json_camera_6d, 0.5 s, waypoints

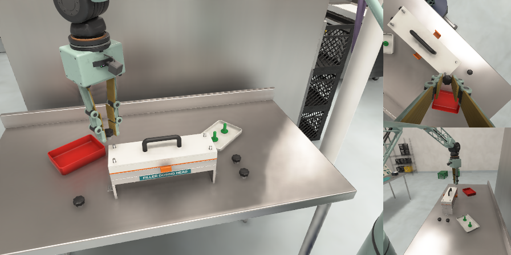R -235 6 792, -1 82 57, -67 42 -62, 30. Base. Camera 1505, 1 -82 -57
{"arm": {"position": [-0.235, 0.006, 0.792], "rotation": [0.746, 0.389, -0.541, -0.666, 0.419, -0.617], "gripper": 0.030}, "base": [0.000, 0.000, 0.000]}

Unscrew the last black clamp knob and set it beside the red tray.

{"arm": {"position": [-0.310, 0.063, 0.818], "rotation": [0.083, 0.567, -0.819, -0.997, 0.042, -0.072], "gripper": 0.000}, "base": [0.000, 0.000, 0.000]}
